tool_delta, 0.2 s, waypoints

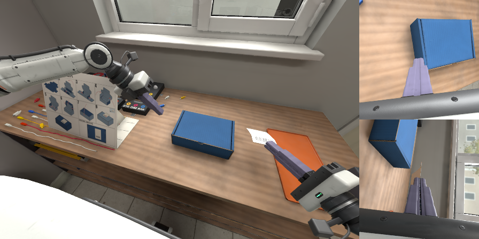R 301 354 226, -28 17 95, 6 -98 19, 0. L -81 335 378, 51 85 10, 84 -47 -28, 0. Base. Camera 1275, 0 71 70, 100 0 0

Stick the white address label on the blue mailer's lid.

R540503542501503500504 L500501499500500500501 B500500500
